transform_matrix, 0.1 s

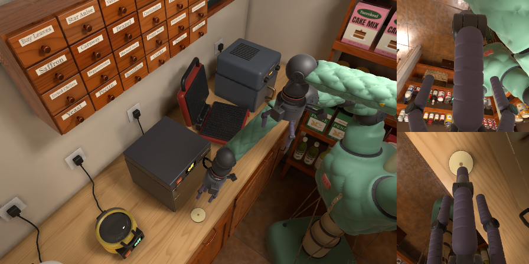R 741 -21 163, 33 7 -94, 68 -72 18, 46. L 495 -21 529, 0 0 -100, 0 -100 0, 102. Camera 825 517 1204, -8 -65 -76, -99 13 -1
right matrix: 0.660 0.676 0.327 0.741 0.695 -0.715 0.074 -0.021 0.284 0.179 -0.942 0.163; gripper: 0.046
left matrix: 1.000 0.000 -0.001 0.495 0.000 -1.000 0.001 -0.021 -0.001 -0.001 -1.000 0.529; gripper: 0.102

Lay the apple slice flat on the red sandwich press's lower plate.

right matrix: 0.659 0.674 0.334 0.747 0.695 -0.716 0.075 -0.016 0.290 0.183 -0.939 0.099
